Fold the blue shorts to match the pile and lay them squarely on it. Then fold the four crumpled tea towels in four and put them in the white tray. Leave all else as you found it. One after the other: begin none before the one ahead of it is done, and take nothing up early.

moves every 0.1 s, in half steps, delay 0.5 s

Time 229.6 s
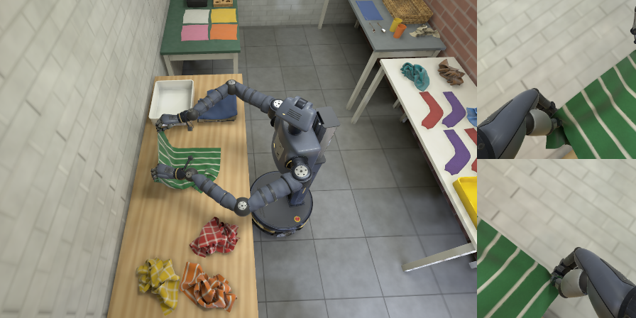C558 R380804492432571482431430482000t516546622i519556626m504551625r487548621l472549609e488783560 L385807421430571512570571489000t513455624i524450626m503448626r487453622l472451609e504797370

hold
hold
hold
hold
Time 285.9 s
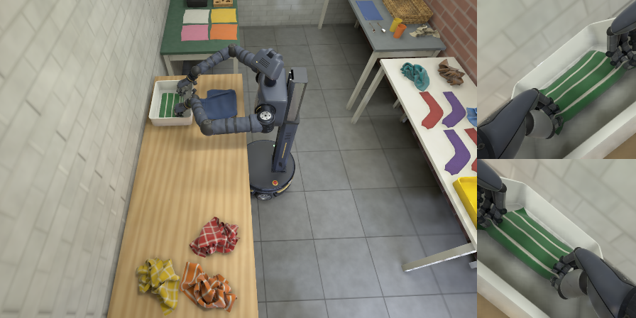C558 R394848615489599491402487484000t517545621i522560625m504558624r488557622l472560609e490790666 L396848567487599508599513491000t518454621i521439626m504444624r488444622l472442609e456789486

R509498500499500497500 L507498499499500497500
R507498499 L509496500499500497500l500498500
R506498501501500498500
R504498500 L504498500
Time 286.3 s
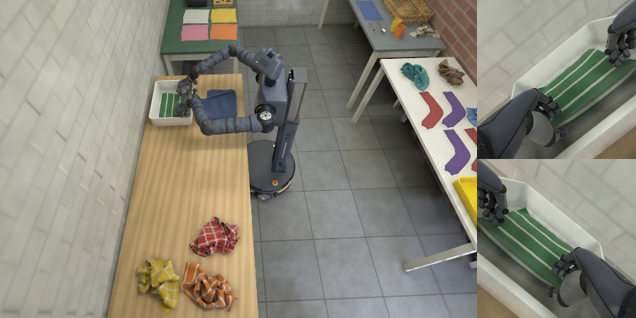C558 R396848615490599491402489483034t514522624i521571626m504571625r487570622l472571609e491789667 L398848567489599508599511492032t514477624i521430625m504430625r488432622l473431609e456789485

hold
hold
hold
R503486499 L503486499e500486496
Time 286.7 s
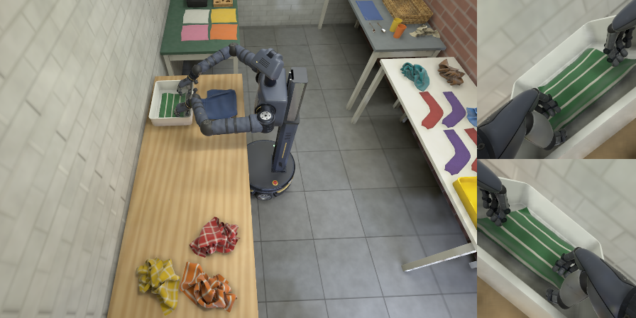C558 R397847615491599491402490483034t515522624i521571626m504571625r487571622l472574609e492789668 L399848567491599508599510491034t515478624i521429625m504429625r488428622l473426609e456788485

R504472500t500497500i500504500m500504500r500504500l500504500e504484504 L504472500t500504500i500496500m500496500r500496500l500496500e500478496
R505456503t500496500e506476505 L505454498501502498500e497472492
R505446503e507472508 L504444497
R503442504 L501440494
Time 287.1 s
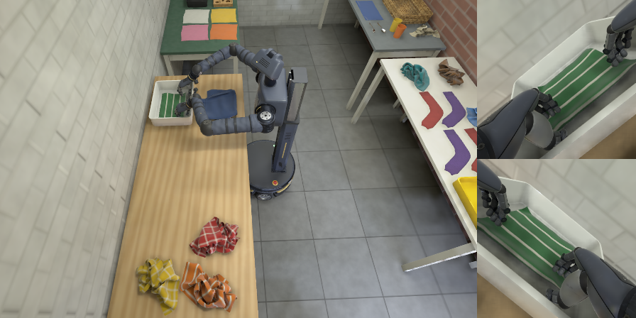C558 R398847615492599491402490483034t515522624i521571626m504571625r487571622l472574609e492789668 L400847567491599508599510491034t515478624i521429625m504429625r488428622l473426609e456788485

R498438504 L500438496
R496438504 L496438496
R496440504 L496440496e503466495
R493438505 L493440492e503462499
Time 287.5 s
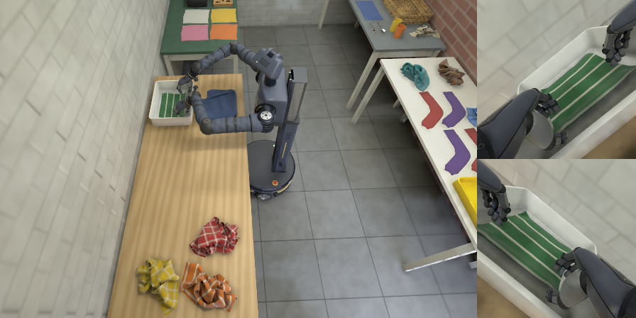C558 R399837616492599491402490483041t515519624i521575626m504575625r487575622l472577609e493785669 L401837566491599508599509491041t515481624i521425625m504425625r488424622l473423609e456783483

R490442506 L490442493
R490454506 L490456493
R491466504 L491466496
R495484502 L495482497
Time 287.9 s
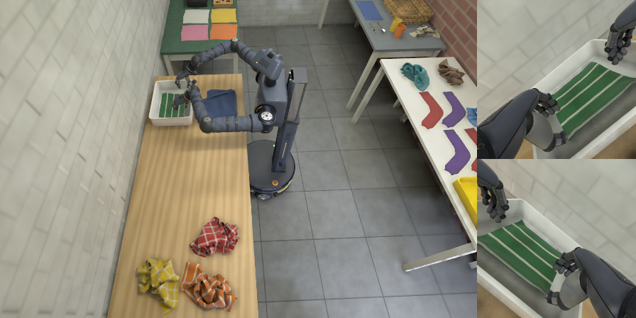C558 R398826617492599491402490483042t514518624i521575626m504575625r487575622l472578609e493780669 L400826565492599508599509490042t515481624i521425625m504425625r488424622l473423609e456777482

R498494499
hold
hold
hold
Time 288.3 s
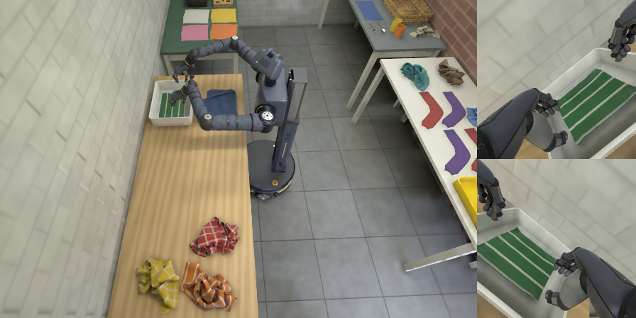C558 R396815618492599491402490483042t514518624i521575626m504575625r487575622l472578609e493777668 L398815564492599508599509491042t515481624i521425625m504425625r488424622l473423609e457772482

B500500505
B500500514
R501500498 B500500524
R500500496 L500500496 B500500534
B500500543
R500500496 L500500496 B500500551
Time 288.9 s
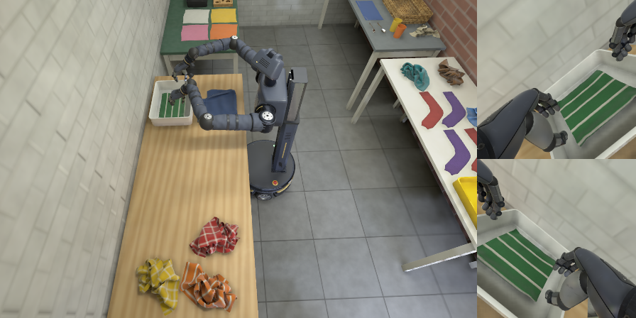C558 R396815618492599491402490483042t514518624i521575626m504575625r487575622l472578609e492776668 L398815564491599508599509491042t515481624i521425625m504425625r488424622l473423609e457771482

B500500559
B500500566
R499498497 B500500571
L501498498500498500500 B500500575
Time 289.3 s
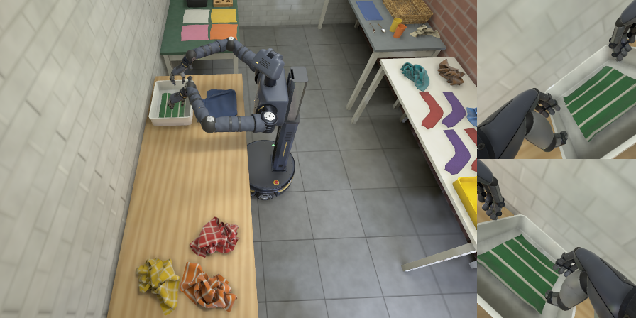C558 R391815604493599490404490475042t514518624i521575626m504575625r487575622l472578609e481776661 L397815551491599508600509498042t515481624i521425625m504425625r488424622l473423609e464771472

R501498498 L501498498 B500500578
B500500581
B500500582
L503500499 B500500582
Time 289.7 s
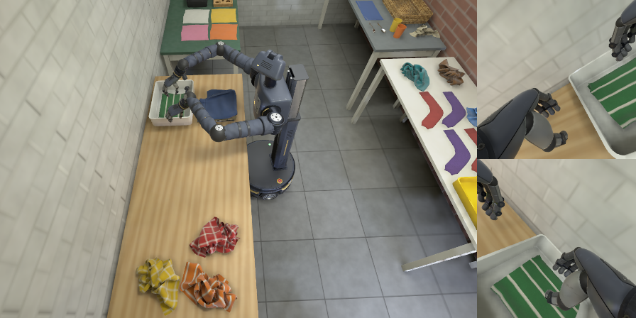C558 R382815568495599489411490456042t514518624i521575626m504575625r487575622l472578609e460776644 L400815517489599506598509519042t515481624i521425625m504425625r488424622l473423609e480771455

B500500580
B500500578
B500500574
B500500568
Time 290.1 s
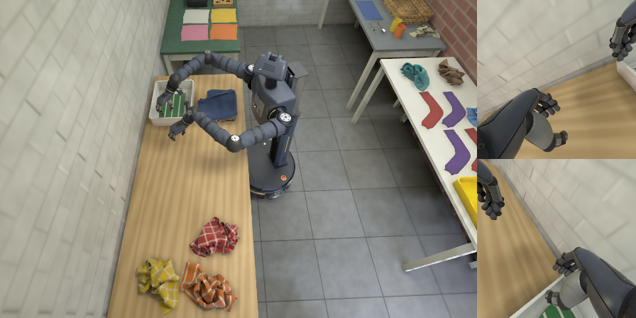C558 R382815525498599488424491436042t514518624i521575626m504575625r487575622l472578609e440776617 L411815480489599503590509543042t515481624i521425625m504425625r488424622l473423609e504771439

B500500562
L499500502 B500500555
B500500547
R499500502 L498498504 B500500538
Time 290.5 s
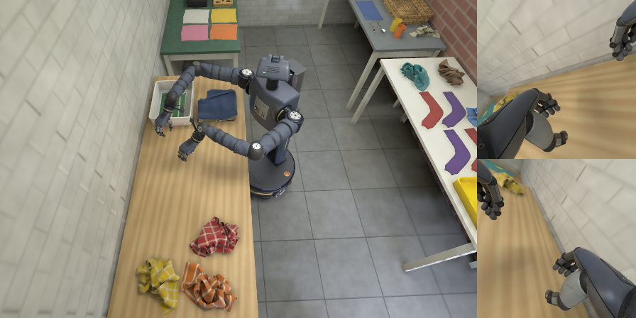C558 R392815485500599488441491420042t514518624i521575626m504575625r487575622l472578609e427776588 L431815447488599500578509562042t515481624i521425625m504425625r488424622l473423609e531771429

R498500504 B500500529
B500500519
R498500504 L497500501 B500500509
R498500504 L496500503500502500500
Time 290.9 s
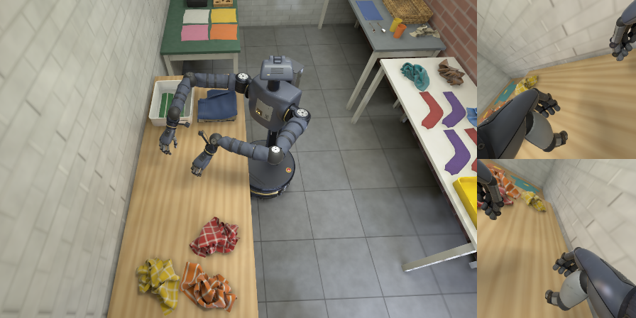C558 R404815460502599488454491412042t514518624i521575626m504575625r487575622l472578609e422776565 L448815429488599498567509573042t515481624i521425625m504425625r488424622l473423609e551771426

hold
hold
hold
hold
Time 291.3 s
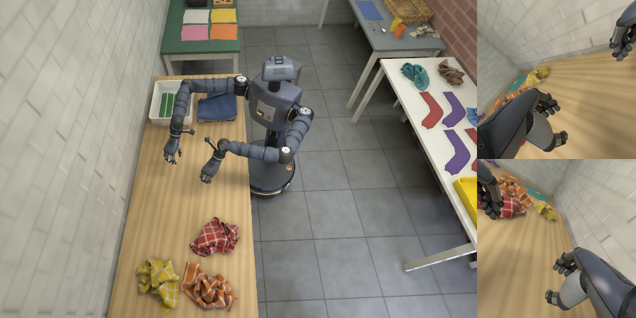C558 R411815449503599488461491408042t514518624i521575626m504575625r487575622l472578609e421776557 L457815421488599497561509578042t515481624i521425625m504425625r488424622l473423609e558771426

B500500506
B502500518
B503500535
R504500493 B504500550
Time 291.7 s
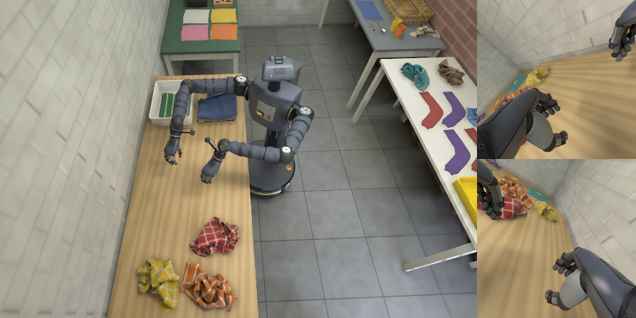C558 R411815449503599488461490408042t514518624i521575626m504575625r487575622l472578609e421776557 L457815421488599498562509578042t515481624i521425625m504425625r488424622l473423609e558771426

R505500494 L505500494 B505500561
B506500568
B506500571
B505500569
B505500562
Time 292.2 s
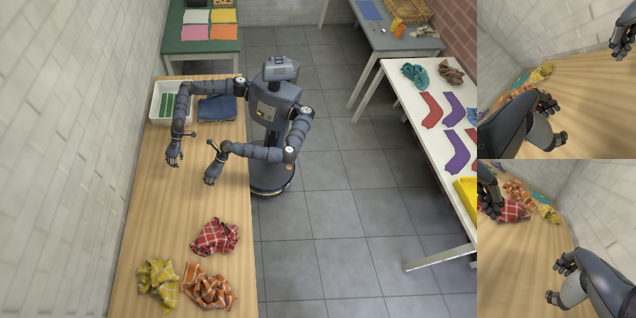C558 R417815439504599488467490406042t514518624i521575626m504575625r487575622l472578609e420776544 L465815414489599497557509582042t515481624i521425625m504425625r488424622l473423609e568771426

L501500503 B505500552
B504500539
L497500501 B502500523
R496500503 L496498503 B503500511
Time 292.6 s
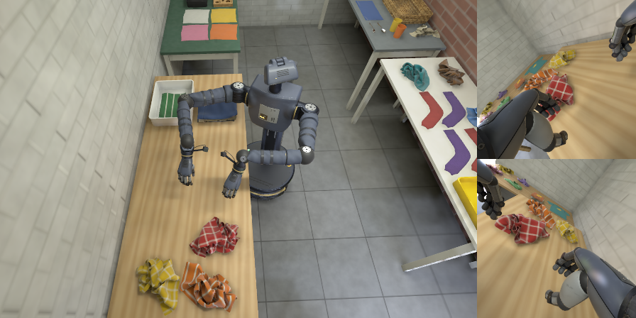C558 R445815407506599490489491401042t514518624i521575626m504575625r487575622l472578609e423776513 L497815394490599494537509593042t515481624i521425625m504425625r488424622l473423609e592771428

R496498504 L494498504 B514500514
R497500501 L497500501 B529501528
R503506490 B540502541
B542502543
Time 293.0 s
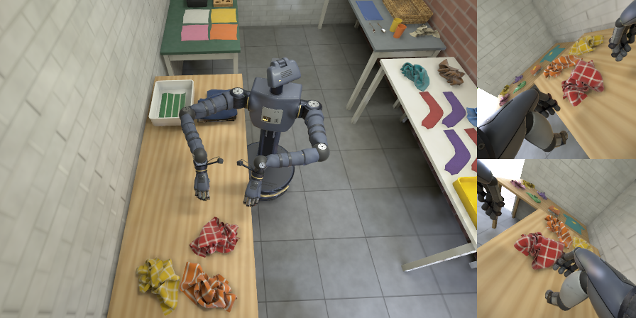C558 R462815392507599491502491400042t515518624i521575626m504575625r487575622l472578609e427776496 L516815386490599493525509596042t515481624i521425625m504425625r488424622l473423609e606771432

B535501534
B519501519
R495490515 L495490515
hold
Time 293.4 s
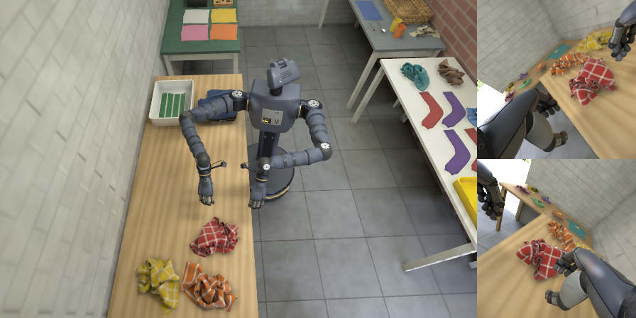C558 R468814381508599490507490401042t514518624i521575626m504575625r487575622l472578609e429776476 L522814377491599492519510598042t515481624i521425625m504425625r488424622l473423609e612771426

hold
hold
hold
R499516484
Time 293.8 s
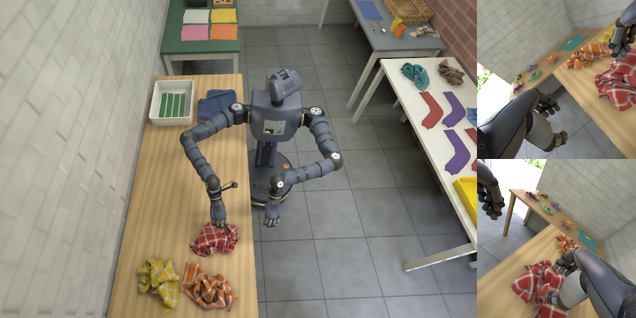C558 R481817358509599493516492402042t514518624i521575626m504575625r487575622l472578609e432776458 L535816360491599493511508599042t515481624i521425625m504425625r488424622l473422609e618771420

hold
hold
hold
B500500500
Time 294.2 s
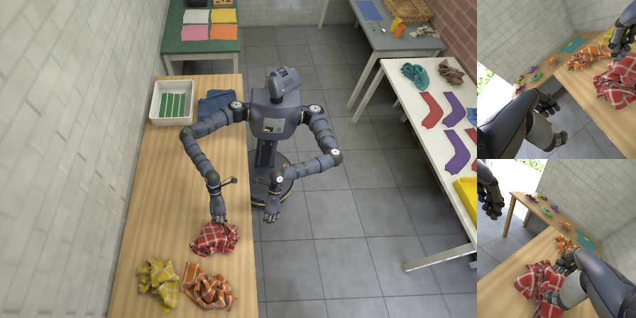C558 R481814363509599491515490402042t514518624i521575626m504575625r487575622l472578609e432776459 L534814364491599491511510599042t515481624i521425625m504425625r488424622l473422609e617771420

R500504496 L503504495
B500500499
R498498504 L504498502 B500500498
B500500497
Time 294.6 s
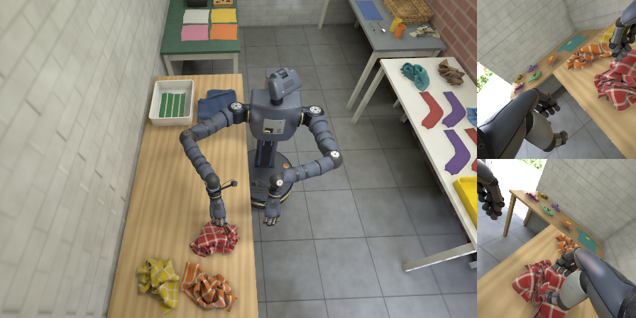C558 R481815362509599492515490402042t514518624i521575626m504575625r487575622l472578609e432776459 L534815363491599492511509599042t515481624i521425625m504425625r488424622l473422609e617771420

R496500503 L504500500500498500500 B500500496
R495502502500502500500 L505500498 B500500495
R492500503 L507500499 B500500494
R494498504 L509498500500498500500 B500500493
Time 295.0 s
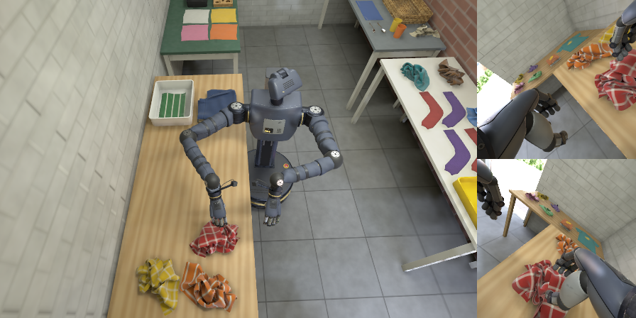C558 R480815361509599492515490402042t514518624i521575626m504575625r487575622l472578609e432777459 L534815362491599492511509599042t515481624i521425625m504425625r488424622l473422609e618772420

R494498504 L513500500 B500500492
L514500498500498500500 B500500491
R496500503500502500500 L517500497500498500500 B500500490
R496500503 L519500498500496500500 B500500490
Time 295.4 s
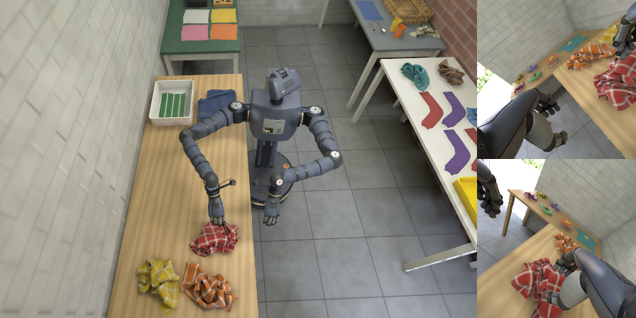C558 R477815363509599492513490401042t514518624i521575626m504575625r487575622l472578609e430777461 L533815362491599492512509599042t515481624i521425625m504425625r488424622l473422609e617772419

R496500503 L521500499500496500500 B500500489
R496500503 L523500498500496500500 B500500488
R496500503 L524500496500496500500 B500500487
R496500503 L526500497500496500500 B500500487
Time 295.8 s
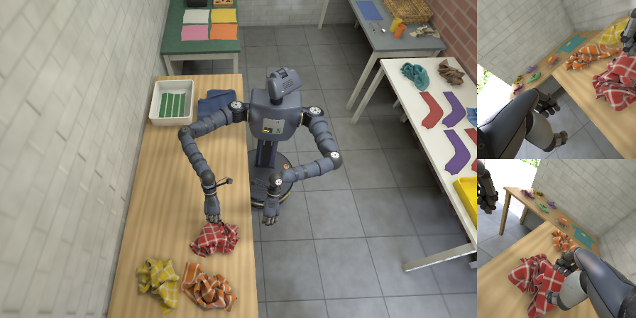C558 R472815365508599491510490401042t514518624i521575626m504575625r487575622l472578609e428777465 L532815362491599492513509599042t515481624i521425625m504425625r488424622l473422609e617772418

R496500503 L529500496500494500500 B500500486
R496500503500502500500 L531498495500494500500 B500500485
R496498504 L531500495500494500500 B500500484
R494498504 L531500495500494500500e522492504 B500500483
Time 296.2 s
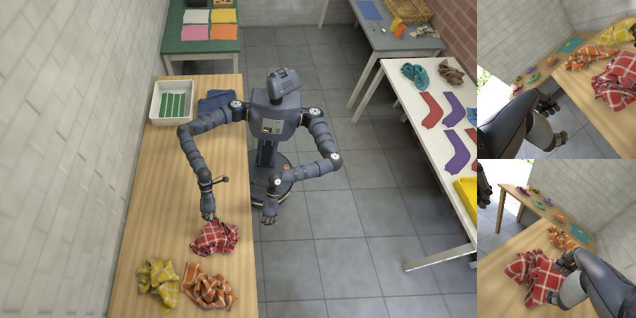C558 R466815368508599491507490401042t514518624i521575626m504575625r487575622l472578609e426777470 L532815363491599492513509599042t515481624i521425625m504425625r488424622l473422609e617772416

R495500502 L533500496500494500500 B500500482
R496500503 L536498495500494500500 B500500482
R498500504 L538500495501494498500 B500500482
R499500502500502500500 L541500494501492498500 B500500481
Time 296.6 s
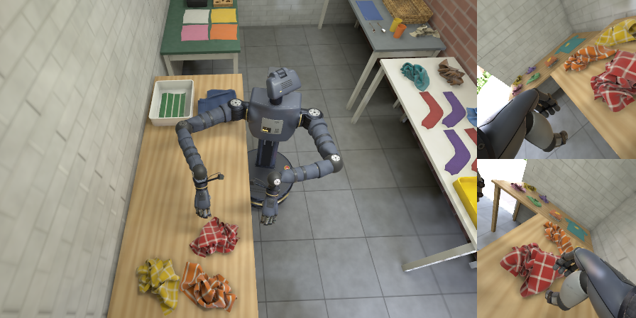C558 R459815373508599490502490400042t514518624i521575626m504575625r487575622l472578609e423777477 L531815363491599492513509599042t515481624i521425625m504425625r488424622l473422609e617772414

R497500501 L543500495500492500500 B500500480
R496500503 L543500495500492500500 B500500479
R497500505 L543500495500492500500 B500500479
R498500504 L543500495500492500500 B500500478
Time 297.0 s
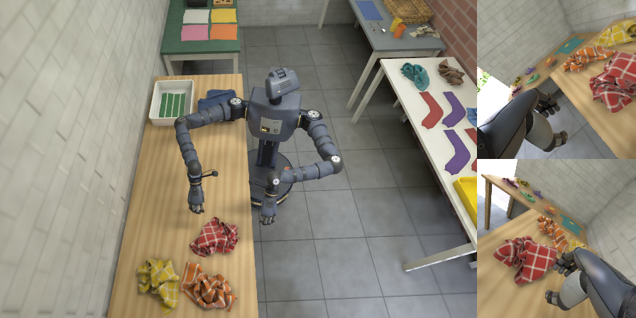C558 R449815380507599490496490401042t514518624i521575626m504575625r487575622l472578609e421777485 L530815363491599492514509599042t515481624i521425625m504425625r488424622l473422609e617771411

L547500495500492500500e538498508 B500500478
R497498501 L548500493500492500500e540496509 B500500477
L549498491500492500500e536494509 B501500477
R498500504 L550500494501492498500 B501500477
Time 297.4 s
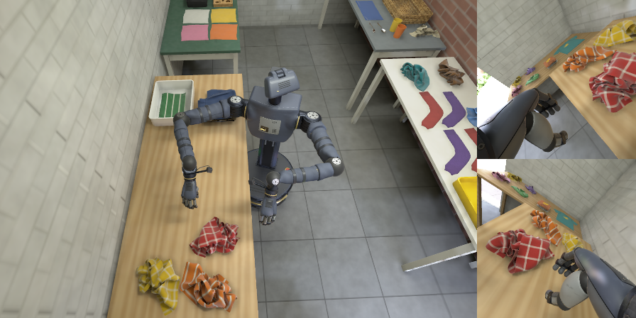C558 R441815386506599490489490401042t514518624i521575626m504575625r487575622l472578609e418777493 L529815363491599492514509599042t515481624i521425625m504425625r488424622l473422609e617772409

L551500492501490498500 B500500476
R499500502500502500500 L553500493500490500500 B500500476
R498498504 L553498493500490500500 B500500476
L555500494500490500500 B500500475
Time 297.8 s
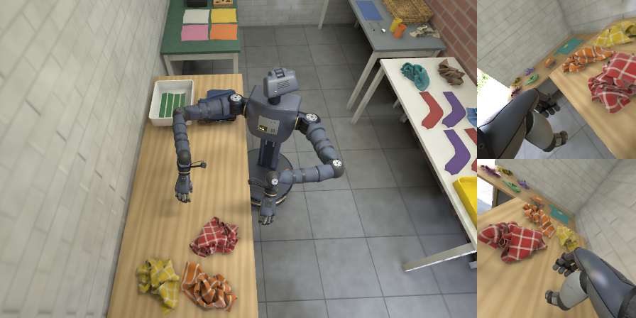C558 R432815394506599489483490402042t514518624i521575626m504575625r487575622l472578609e416777503 L528815363491599492515510598042t515481624i521425625m504425625r488424622l473422609e617772406

L553500493500490500500 B500500474
R499500502 L553500493500492500500 B500500475
L555500492500490500500 B500500475
L558500491500490500500e540498513 B500500475
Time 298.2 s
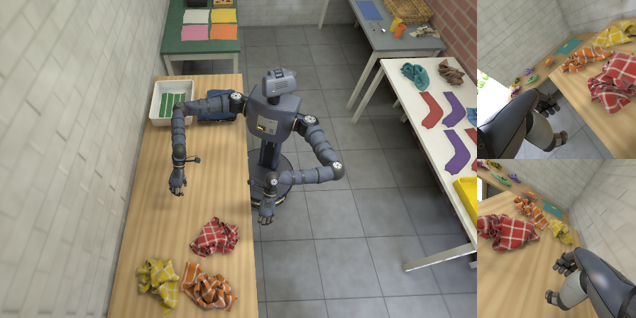C558 R421815405505599489474490404042t514518624i521575626m504575625r487575622l472578609e415777513 L528815363491599492515510598042t515481624i521425625m504425625r488424622l473422609e617772403

R500500500 L557500493501490498500e542494514 B500500474
L555500492501490498500 B500500474
R499500502 L555498492500490500500 B500500474
L556498490500490500500 B500500475
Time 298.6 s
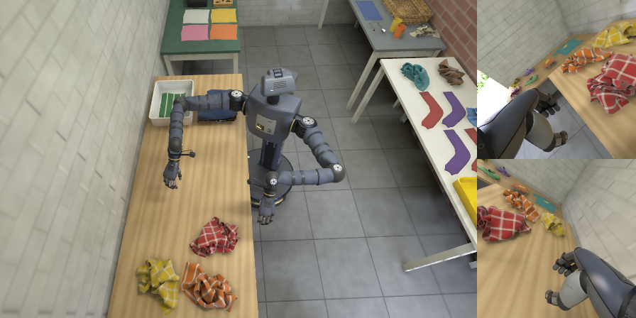C558 R412815415504599488467490406042t514518624i521575626m504575625r487575622l472578609e415777524 L528815363491599492515510598042t515481624i521425625m504425625r488424622l473422609e617774401

L558500491500490500500 B500500475
L558500491500490500500 B500500474
L557500493500490500500 B500500474
L555500494500490500500 B500500475
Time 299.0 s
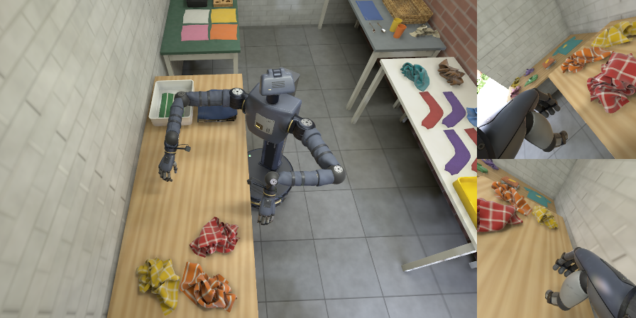C558 R404815427503599488460490409042t514518624i521575626m504575625r487575622l472578609e415777535 L527815363491599492515509598042t515481624i521425625m504425625r488424622l473422609e617774399

L555500492501490498500 B500500475
R501500498 L556500490501490498500 B500500475
L555500492500490500500 B500500475
L555500492500490500500 B500500476
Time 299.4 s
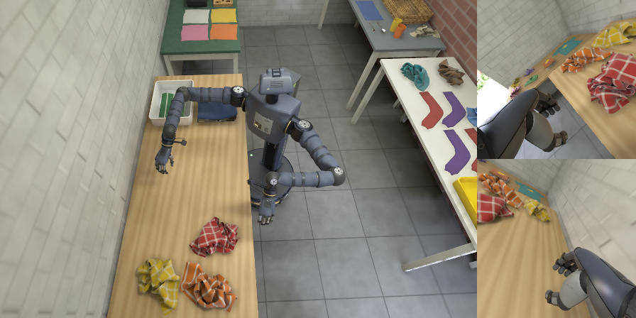C558 R399815437502599488454490412042t514518624i521575626m504575625r487575622l472578609e417777546 L528815363491599492516510598042t515481624i521425625m504425625r488424622l473422609e617775398

L555500494500490500500 B500500476
R501500498 L555500494500490500500 B500500476
L553500493500490500500 B500500476
L554500491500490500500 B500500477
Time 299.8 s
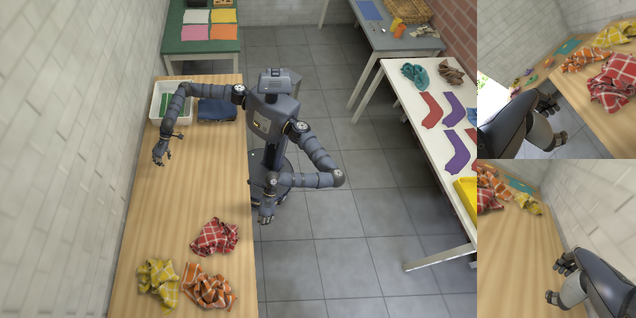C558 R392815450501599488447490416042t514518624i521575626m504575625r487575622l472578609e419777556 L528815363491599492516510598042t515481624i521425625m504425625r488424622l473422609e617777397

R501500498 L554500491501490498500 B500500477
R502498496 L553500493501490498500 B500500478
L550500494500492500500 B500500478
R502500496500498500500 L548500493500492500500 B500500479
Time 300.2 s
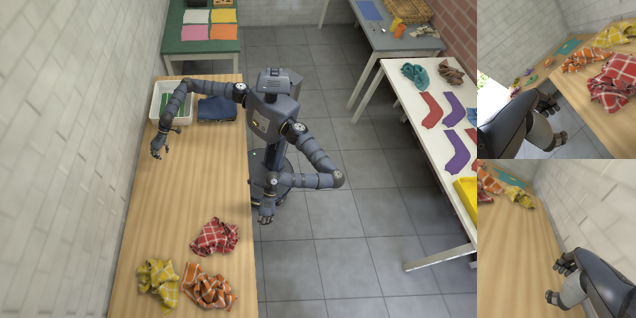C558 R388815460500599488441490420042t514518624i521575626m504575625r487575622l472578609e421777565 L528815363491599492515510598042t515481624i521425625m504425625r488424622l473422609e617779396

L548498493500490500500 B500500479
R502500496 L548498493500490500500 B500500480
L546500494500492500500 B500500481
R502500496 L546500494500492500500 B500500482
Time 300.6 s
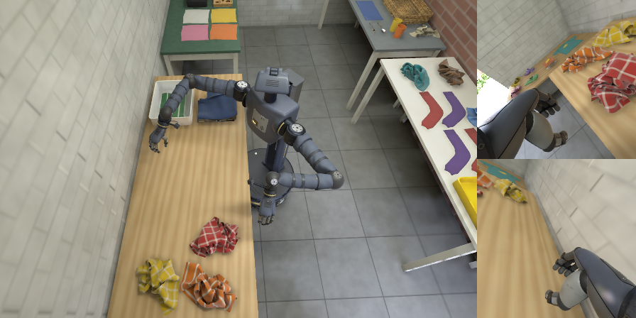C558 R384815471500599488436490424042t514518624i521575626m504575625r487575622l472578609e424777573 L528815363491599492515509598042t515481624i521425625m504425625r488424622l473422609e617781397

R502500496 L544500493500492500500 B500500482
R500500496 L541500494500494500500 B500500482
L538500495501494498500 B500500483
R501500498 L538500495501492498500 B500500484
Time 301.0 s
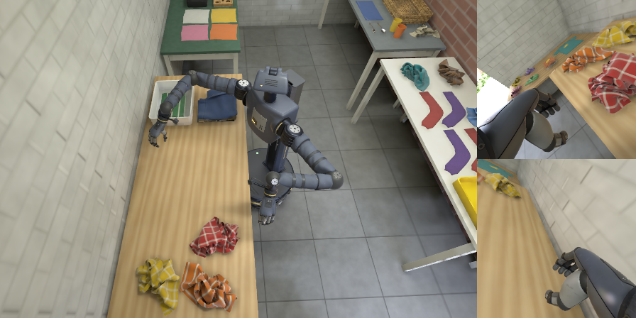C558 R381815481499599488432490427042t514518624i521575626m504575625r487575622l472578609e428777581 L529815363491599492514510598042t515481624i521425625m504425625r488424622l473422609e617783398

R502500496500498500500 L538500495500492500500e526510520 B500500485
R503500495 L536500495500494500500e522516520 B500500486
R500498496 L534500495500494500500 B500500486
R500498496 L531500495500494500500 B500500487
